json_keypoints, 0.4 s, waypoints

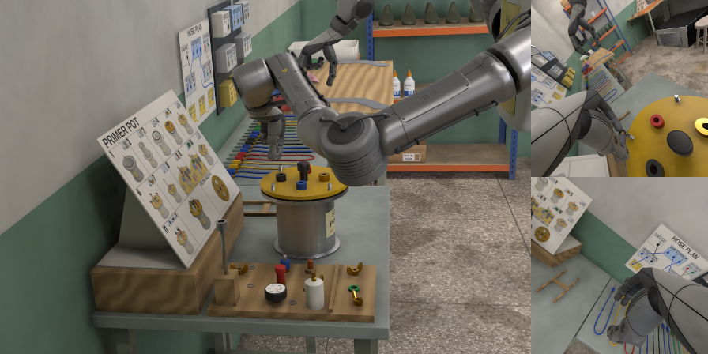R 562 -372 302, 0 0 -100, 100 1 0, 44, tips 14 20 134, 26 81 135, 7 81 136, -11 44 71. L 629 -19 199, 0 0 -100, 7 100 0, 0, tips 18 -39 123, 19 -63 124, 7 -48 73, -11 -45 64. Base. Camera 365 1463 687, 18 -92 -34, -98 -17 -6
{"right": {"points": [561.9, -371.8, 422.2, 530.2, -372.2, 302.1, 594.7, -371.2, 302.4], "thumb": [13.6, 20.4, 134.1], "index": [25.7, 81.1, 135.2], "middle": [6.6, 81.1, 135.6], "ring": [-10.8, 43.8, 70.9]}, "left": {"points": [628.7, -18.9, 319.1, 629.3, -8.6, 199.1, 627.9, -28.5, 199.1], "thumb": [17.8, -39.3, 122.7], "index": [18.7, -62.9, 124.0], "middle": [7.2, -47.7, 72.7], "ring": [-10.8, -45.1, 64.0]}, "base": [0.0, 0.0, 0.000]}

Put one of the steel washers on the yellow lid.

{"right": {"points": [561.9, -371.6, 422.2, 530.2, -372.1, 302.1, 594.7, -371.2, 302.4], "thumb": [13.8, 20.6, 134.1], "index": [25.6, 81.4, 135.1], "middle": [6.6, 81.2, 135.6], "ring": [-10.8, 43.7, 70.6]}, "left": {"points": [624.7, -19.5, 311.4, 625.2, -9.1, 191.4, 623.7, -29.0, 191.4], "thumb": [17.8, -42.7, 121.7], "index": [19.1, -59.0, 122.3], "middle": [7.2, -47.8, 72.1], "ring": [-10.8, -45.1, 64.1]}, "base": [0.0, 0.1, 0.000]}
